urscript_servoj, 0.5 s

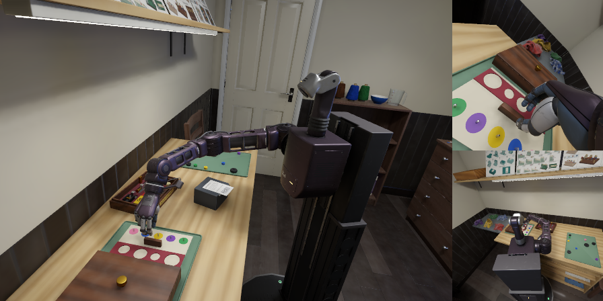R joints 81 13 -85 57 97 -53 -27, 611 48 70, 0 0 -100, 41 91 0, 21, tips 13 23 104, 20 57 106, 5 56 105, -8 34 56, -18 33 50. Torso joints 652. Base. Camera 566 743 669, -24 -88 -41, -97 22 8
servoj([1.4101, 0.2319, -1.4885, 1.0019, 1.6940, -0.9331, -0.4756])
rq_move(187)
set_thumb([0.013, 0.023, 0.104])
set_index([0.020, 0.057, 0.106])
set_middle([0.005, 0.056, 0.105])
set_ring([-0.008, 0.034, 0.056])
set_little([-0.018, 0.033, 0.050])
set_torso([0.652])
set_base([0.000, 0.000, 0.0000])

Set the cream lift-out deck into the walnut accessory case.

servoj([1.3966, 0.1998, -1.4864, 0.9813, 1.6905, -0.9364, -0.5044])
rq_move(188)
set_index([0.020, 0.056, 0.106])
set_ring([-0.008, 0.034, 0.055])
set_base([0.000, 0.000, 0.0002])
